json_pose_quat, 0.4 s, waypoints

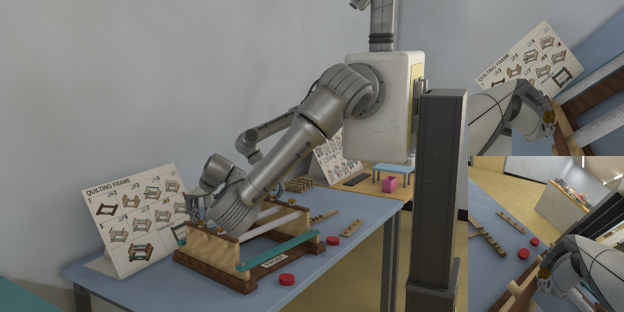R 514 -299 181, 0 -1 -100, -100 2 0, 20, tips 15 32 134, 25 67 135, 7 68 136, -11 44 69. L 618 66 182, 0 0 -100, -97 24 0, 20, tips 15 -31 134, 26 -69 136, 7 -67 135, -11 -44 69. Base. Camera -211 1291 739, 48 -85 -22, -87 -49 -3
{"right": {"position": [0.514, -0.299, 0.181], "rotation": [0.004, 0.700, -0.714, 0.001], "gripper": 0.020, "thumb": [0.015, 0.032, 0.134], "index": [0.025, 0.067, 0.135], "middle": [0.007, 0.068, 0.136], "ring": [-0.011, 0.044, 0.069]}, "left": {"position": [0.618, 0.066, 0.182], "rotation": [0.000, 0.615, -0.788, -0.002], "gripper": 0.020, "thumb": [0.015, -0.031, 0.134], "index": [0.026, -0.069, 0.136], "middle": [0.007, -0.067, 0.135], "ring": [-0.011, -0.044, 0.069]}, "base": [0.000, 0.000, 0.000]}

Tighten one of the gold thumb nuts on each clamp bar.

{"right": {"position": [0.514, -0.298, 0.181], "rotation": [0.002, 0.375, -0.927, 0.001], "gripper": 0.005, "thumb": [0.016, 0.041, 0.131], "index": [0.025, 0.063, 0.134], "middle": [0.007, 0.061, 0.133], "ring": [-0.011, 0.044, 0.064]}, "left": {"position": [0.618, 0.066, 0.181], "rotation": [0.002, 0.227, -0.974, -0.002], "gripper": 0.005, "thumb": [0.016, -0.041, 0.132], "index": [0.025, -0.063, 0.134], "middle": [0.006, -0.063, 0.134], "ring": [-0.011, -0.044, 0.064]}}
